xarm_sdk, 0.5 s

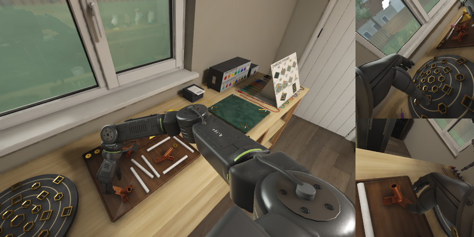R 492 -61 71, 0 0 -100, -60 80 0, 38, tips 13 14 104, 20 65 106, 5 64 105, -8 34 56, -18 32 50. L 510 290 173, 31 -15 -94, -85 40 -34, 81, tips 13 10 103, 18 -89 104, 3 -90 105, -11 -90 102, -24 -88 86. Base. Head -40 40. Camera 119 -53 642, 59 -49 -64, -64 -77 0
right.set_servo_cartesian([492.1, -60.5, 70.7, 179.9, -0.2, -143.4])
right.set_gripper_position(401)
right.move_thumb(12.7, 14.0, 104.1)
right.move_index(19.7, 64.9, 105.5)
right.move_middle(5.1, 64.3, 104.7)
right.move_ring(-8.5, 33.8, 56.0)
right.move_little(-17.6, 32.4, 49.6)
left.set_servo_cartesian([510.3, 289.7, 172.8, -160.0, -0.2, -115.2])
left.set_gripper_position(850)
left.move_thumb(12.7, 10.4, 103.3)
left.move_index(17.7, -89.1, 104.2)
left.move_middle(3.4, -89.6, 105.2)
left.move_ring(-10.5, -90.1, 102.1)
left.move_little(-23.7, -87.9, 85.7)
base.move(0.0, 0.0, 0.0)
head.move(-40.0, 39.9)

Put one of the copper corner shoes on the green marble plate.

right.set_servo_cartesian([491.9, -60.5, 58.6, 180.2, -0.1, -143.2])
right.set_gripper_position(397)
right.move_thumb(12.8, 13.8, 104.1)
right.move_index(19.7, 64.3, 106.0)
right.move_middle(5.2, 65.0, 105.2)
right.move_ring(-8.6, 33.9, 56.2)
right.move_little(-17.2, 32.4, 49.5)
left.set_servo_cartesian([510.1, 289.5, 173.0, -160.0, -0.3, -115.2])
base.move(-0.1, -0.1, 0.0)
